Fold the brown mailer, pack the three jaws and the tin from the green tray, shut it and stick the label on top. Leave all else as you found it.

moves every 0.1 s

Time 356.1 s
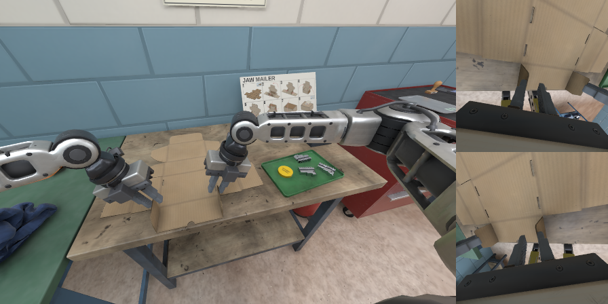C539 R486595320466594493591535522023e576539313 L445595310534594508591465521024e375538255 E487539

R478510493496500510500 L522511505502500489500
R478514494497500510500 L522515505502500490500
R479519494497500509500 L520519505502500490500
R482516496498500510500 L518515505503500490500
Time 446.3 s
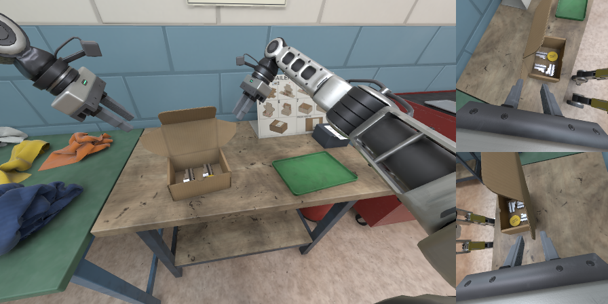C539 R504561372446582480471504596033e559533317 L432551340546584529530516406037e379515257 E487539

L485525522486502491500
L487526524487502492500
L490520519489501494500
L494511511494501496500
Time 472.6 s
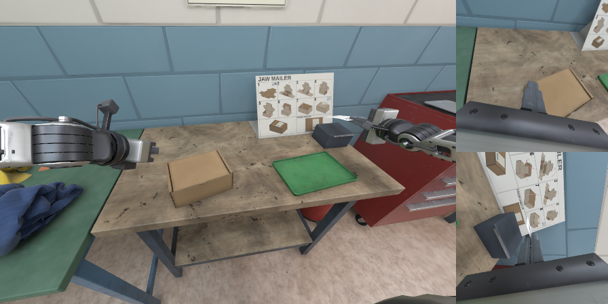C539 R618571385492524597496403524000e620535264 L443571337516565575598500479000e381509256 E487539

R484499494501499500500
R484499494
R481499492
R474500490500500500500
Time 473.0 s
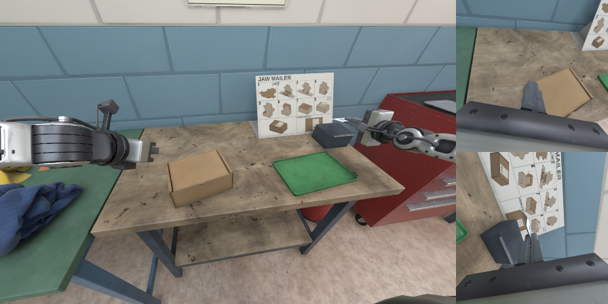C539 R611570383490523597496403523000e621534261 L443571337516565575598500479000e381509256 E487539

R469501487499499499500
R466501486
R459500484500498500500e500492497 Le500501500
R452501481500498500500
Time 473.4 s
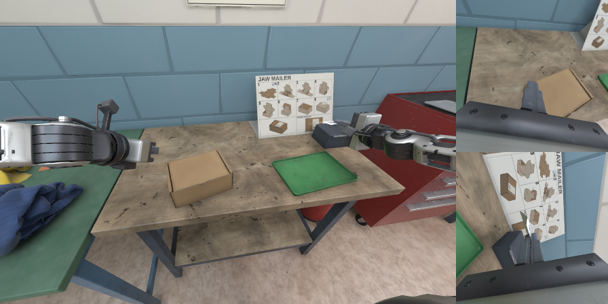C539 R596570377489524597495403523000e622531259 L443571337516565575598500479000e381509256 E487539

R449502480500497500500
R449500480500497500500
R449501480
R449501480500498500500
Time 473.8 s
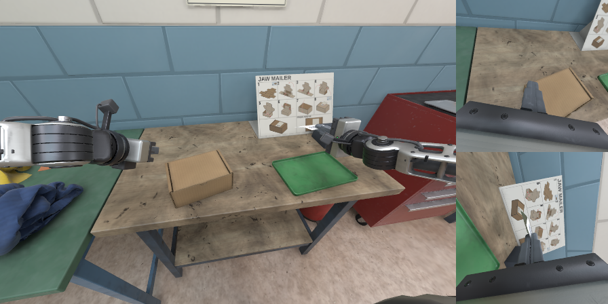C539 R574571368486524596494403523000e621531261 L443571337516565575598500479000e381509256 E487539

R450500480500497500500
R450501480500497500500
R449501480500497500500
R448501480
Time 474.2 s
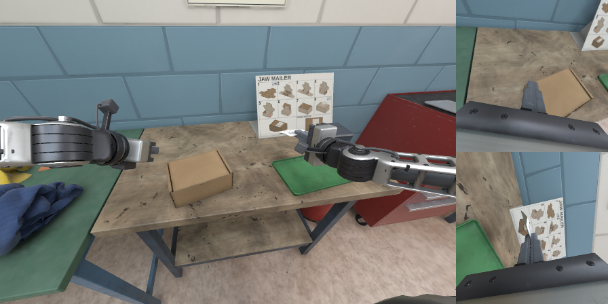C539 R553571360482524595493403523000e619538267 L443571337516565575598500479000e381509256 E487539

R449501480500498500500
R449501480500497500500
R450500480500497500500e476531530
R449500480500498500500e469532534
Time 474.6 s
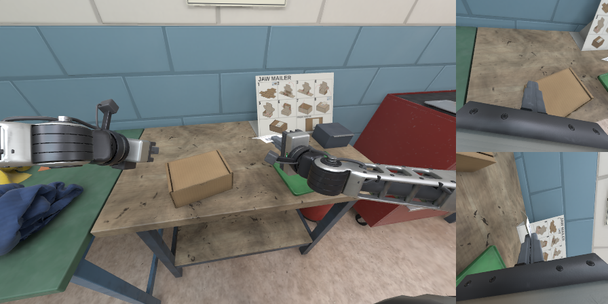C539 R531571351479524595492403523000e612552279 L443571337516565575598500479000e381509256 E487539

R449500480500498500500
R449501480500498500500
R450501480500498500500
R450501480500497500500
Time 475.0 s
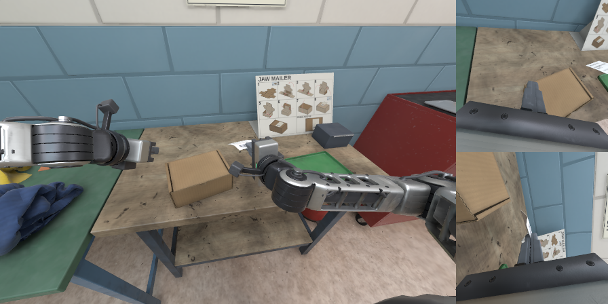C539 R509572343477524594491403523000e594566292 L443571337516565575598500479000e381509256 E487539

R449500480500497500500
R450500480500498500500e444521518
R452501481500498501500e446516514
R459500483500498501500
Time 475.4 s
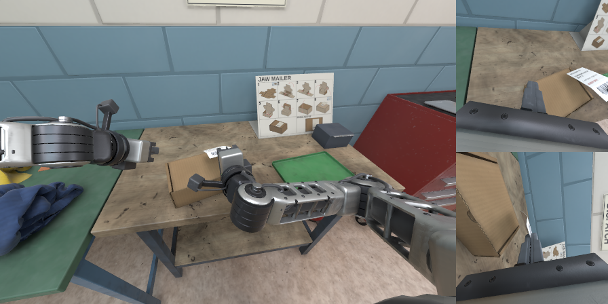C539 R491572335474524593491403523000e571576300 L443571337516565575598500479000e381509256 E487539

R474500489
R488500495500499500500
hold
hold
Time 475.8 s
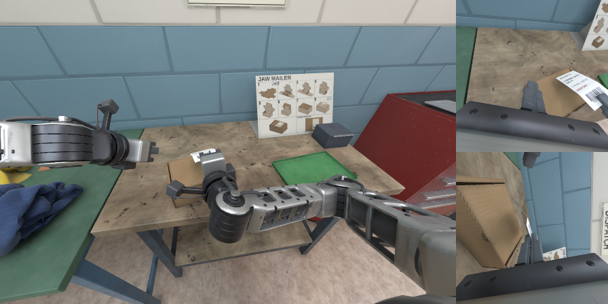C539 R481572332472524593491403522000e563578301 L443571337516565575598500479000e381509256 E487539

hold
R497511507 L516505508
R495522512 L532509517e523501533
R497525511 L540512522e530502539
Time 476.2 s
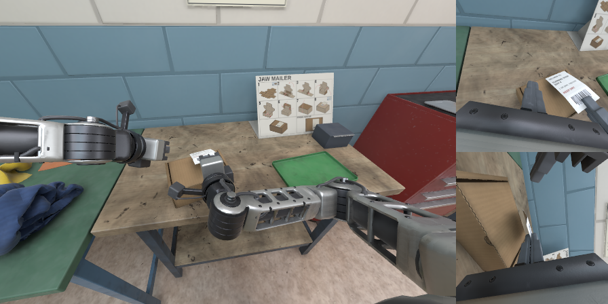C539 R480578335472524593491403523000e564579300 L452573342516565574598500479000e385509262 E487539

R499521504501500500500 L539511521e531505536
R500518498504500501500 L537513519501500500500e531509533
R502517495507500503500 L535518518e531513530
R503515495508500504500 L532525515
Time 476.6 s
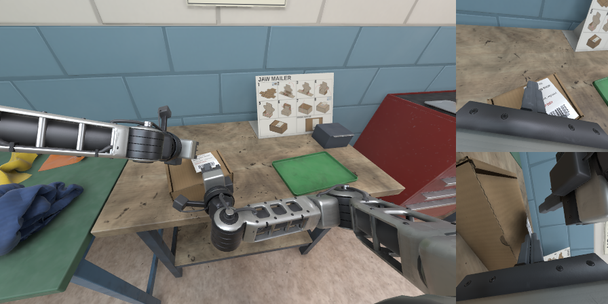C539 R480585334472517594494401516000e566582297 L467580350516564575598500479000e399513277 E487539

R502512496508500503500 L528528512
R500507498505500502500 L517523507
R500502499 L506516502
L500512500
